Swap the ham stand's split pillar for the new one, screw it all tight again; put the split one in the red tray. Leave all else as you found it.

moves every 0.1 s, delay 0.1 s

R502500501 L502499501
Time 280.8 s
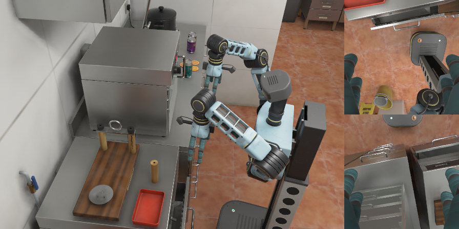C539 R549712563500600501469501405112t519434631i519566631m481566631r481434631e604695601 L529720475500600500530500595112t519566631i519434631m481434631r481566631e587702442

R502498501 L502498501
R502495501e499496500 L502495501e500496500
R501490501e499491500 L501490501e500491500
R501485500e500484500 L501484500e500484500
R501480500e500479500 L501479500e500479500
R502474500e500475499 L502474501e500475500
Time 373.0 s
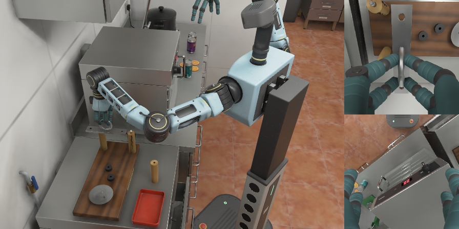C539 R539642602501600500433501426112t519434631i519566631m481566631r481434631e605625615 L430729513500600500488500401003t518509631i519490631m481490631r481509631e491694472

L497559492
L500565497
L502566500
L503564500
L503554500
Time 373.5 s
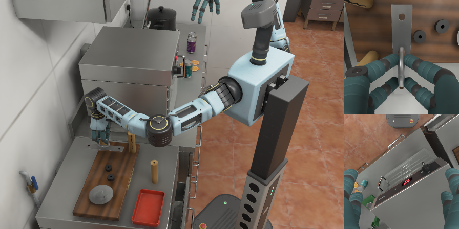C539 R539642603501600500433501426112t519434631i519566631m481566631r481434631e605625615 L428754511500600499488500401003t518509631i519490631m481490631r481509631e493697471

L503543500
L503530500
L502519501
L502510501
hold
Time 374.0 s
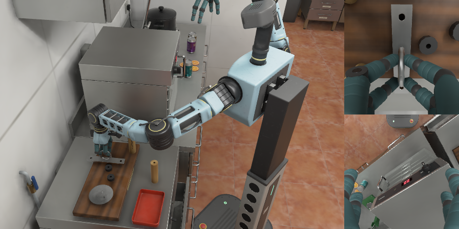C539 R539642603501600500433501426112t519434631i519566631m481566631r481434631e605625615 L428767511500600500488500401003t518509631i519490631m481490631r481509631e493700472

hold
hold
hold
Lt500492497i500514494m500513495r500488495
Lt500501500i500499500m500501500r500499500
Lt500502500i500498500m500498500r500502500
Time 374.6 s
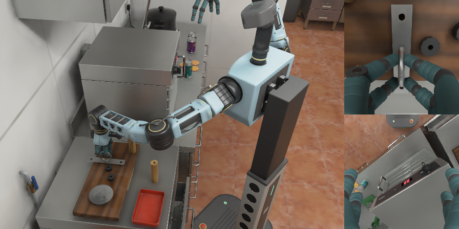C539 R539642603501600500433501426112t519434631i519566631m481566631r481434631e605625615 L428768511500600500488500401004t518510631i519489632m481489631r481510631e493700472

Lt500504500i500496500m500496500r500504500
Lt500510499i500490499m500490499r500510499
Lt500523499i500478499m500477499r500523499
Lt500520500i500481500m500481500r500520500
Lt500513500i500487500r500514500
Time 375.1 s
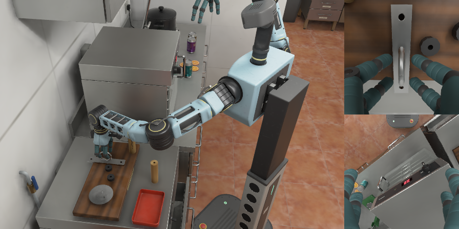C539 R539642603501600500433501426112t519434631i519566631m481566631r481434631e605625615 L428768512500600500488500401041t518529631i519472631m481472631r481528631e493700472

hold
hold
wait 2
L502494500
L502485500
L504473499501502503500
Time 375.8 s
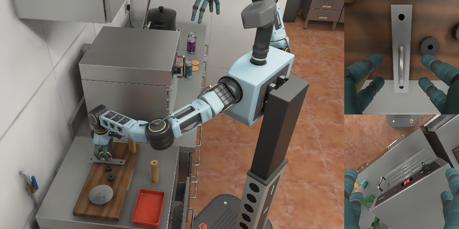C539 R539642603501600500433501426112t519434631i519566631m481566631r481434631e605625615 L428766511500600500488500401050t518533631i519467631m481467631r481533631e493700471

L508461498502507509500
L514459497504514516500
L521467496506521523500
L527478495509525527500
L530487495511528529500e546429473
